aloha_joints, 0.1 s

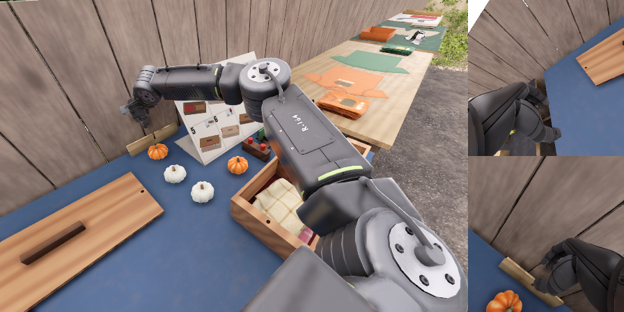R joints 103 28 -112 64 79 -41 40, 731 -169 133, 17 2 -99, 98 13 17, 27, tips 13 20 104, 18 59 105, 3 59 105, -11 59 102, -23 61 92. L joints 87 127 -65 138 86 -74 38, 282 458 191, 0 0 -100, -92 -40 0, 44, tips 13 -11 105, 17 -67 105, 3 -68 105, -11 -68 102, -24 -70 92. Torso joints 611. Base. Head -40 43. Camera 116 -52 487, 56 -47 -68, -64 -76 0
[1.515, 2.219, -1.132, 2.414, 1.504, -1.283, 0.658, 0.55, 0.013, -0.011, 0.105, 0.017, -0.067, 0.105, 0.003, -0.068, 0.105, -0.011, -0.068, 0.102, -0.024, -0.070, 0.092, 1.802, 0.494, -1.947, 1.125, 1.383, -0.721, 0.693, 0.33, 0.013, 0.020, 0.104, 0.018, 0.059, 0.105, 0.003, 0.059, 0.105, -0.011, 0.059, 0.102, -0.023, 0.061, 0.092, 0.611, 0.000, 0.000, 0.000, -0.701, 0.749]

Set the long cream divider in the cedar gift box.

[1.516, 2.220, -1.132, 2.414, 1.505, -1.283, 0.657, 0.55, 0.013, -0.011, 0.105, 0.017, -0.067, 0.105, 0.003, -0.068, 0.105, -0.011, -0.068, 0.102, -0.024, -0.070, 0.092, 1.732, 0.420, -1.916, 0.961, 1.438, -0.689, 0.580, 0.33, 0.013, 0.019, 0.104, 0.018, 0.058, 0.105, 0.003, 0.060, 0.105, -0.011, 0.059, 0.102, -0.023, 0.061, 0.092, 0.611, 0.000, 0.000, 0.000, -0.700, 0.749]
